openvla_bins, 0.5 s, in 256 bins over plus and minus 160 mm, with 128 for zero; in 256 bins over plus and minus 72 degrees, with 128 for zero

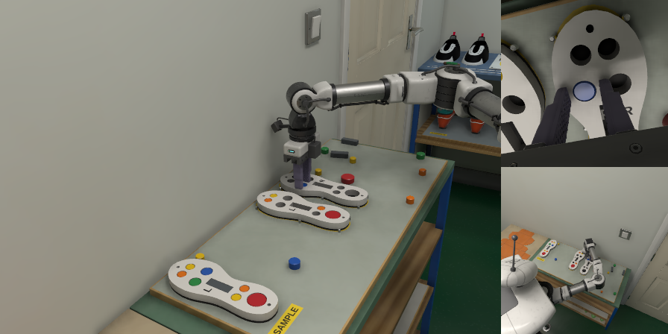R 136 36 1210, 6 90 44, 54 -40 74, 32. Base. Camera 623, -5 -90 -44

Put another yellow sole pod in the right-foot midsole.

145 98 133 128 130 129 74 128 128 128
